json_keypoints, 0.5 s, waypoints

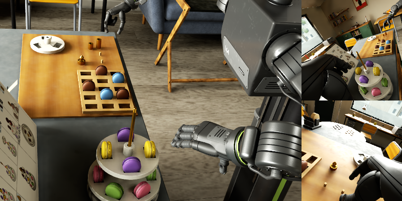R 393 -503 118, 10 35 -93, 99 -9 7, 20, tips 13 17 105, 13 62 106, 6 37 62, -9 34 56, -18 33 50. L 336 375 298, -3 -36 -93, -66 71 -25, 81, tips 13 10 103, 18 -89 104, 3 -90 105, -11 -90 102, -24 -88 86. Base. Camera 616 906 804, -24 -79 -57, -97 19 14
{"right": {"points": [381.4, -545.9, 229.2, 373.5, -501.6, 116.2, 413.4, -505.2, 119.1], "thumb": [12.5, 16.8, 104.7], "index": [12.8, 62.3, 105.9], "middle": [5.6, 36.6, 62.3], "ring": [-8.5, 34.1, 55.7], "little": [-18.1, 32.9, 50.2]}, "left": {"points": [339.5, 417.6, 410.2, 302.6, 410.2, 285.7, 369.0, 339.0, 310.8], "thumb": [12.6, 10.4, 103.3], "index": [17.7, -89.0, 104.2], "middle": [3.3, -89.5, 105.2], "ring": [-10.5, -90.1, 102.1], "little": [-23.6, -87.9, 85.7]}, "base": [0.0, 0.0, 0.000]}

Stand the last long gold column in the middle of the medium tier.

{"right": {"points": [382.7, -633.5, 169.1, 401.1, -573.6, 64.8, 433.5, -597.2, 64.7], "thumb": [12.5, 16.6, 104.7], "index": [12.8, 62.8, 105.9], "middle": [5.6, 36.7, 61.7], "ring": [-8.5, 34.0, 55.4], "little": [-17.9, 32.9, 50.3]}, "left": {"points": [340.1, 417.3, 410.3, 303.0, 409.8, 285.8, 369.5, 338.6, 310.9]}, "base": [0.1, 0.1, 0.000]}
